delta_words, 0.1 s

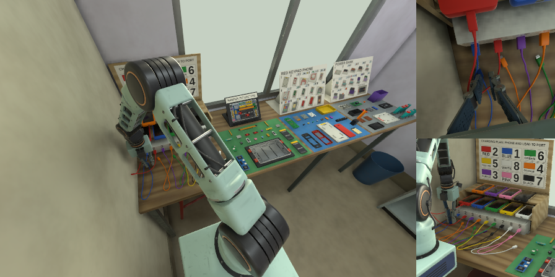R -315 675 445, -3 100 7, 90 0 43, 17. Base. Camera 707, 0 74 68, 100 0 0

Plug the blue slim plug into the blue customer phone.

R left 4 near 1 ccw 3
